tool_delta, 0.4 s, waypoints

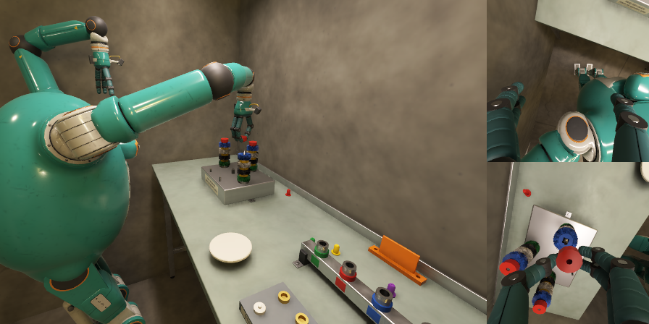R 5 221 947, 0 100 0, -62 0 -78, 27, tips 0 -22 145, 12 23 146, -12 22 146. L -563 62 1015, 0 100 0, 67 0 -74, 126, tips 0 75 145, 12 -74 147, -12 -74 147. Base. Camera 489, 1 33 94, 100 -3 0

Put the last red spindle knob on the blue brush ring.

R499497500500500499485t500519492i500484494m500485495 L500500500500500500500 B500500500
